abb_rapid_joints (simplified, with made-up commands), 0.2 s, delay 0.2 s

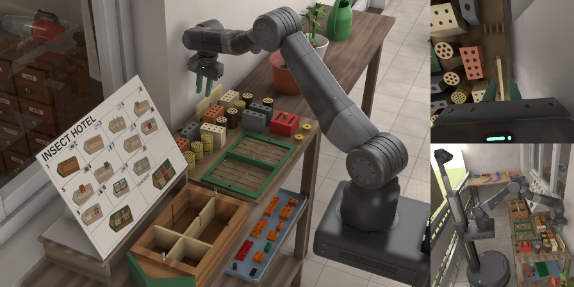R joints 21 62 43 2 68 72, 711 -312 951, 12 0 -99, 99 -7 12, 24. Torso joints 492. Base. Camera -94 1282 1995, 35 -74 -58, -90 -43 0
MoveAbsJ [21.2,62.1,42.7,2.5,68.5,71.9], v10, fine, tool0;
g_MoveTo 24.0;
Set_torso [492.2];
Set_base [0.0,0.0,0.0];

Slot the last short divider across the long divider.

MoveAbsJ [21.0,61.9,43.2,2.4,68.1,72.0], v10, fine, tool0;
Set_base [0.1,-0.1,0.0];
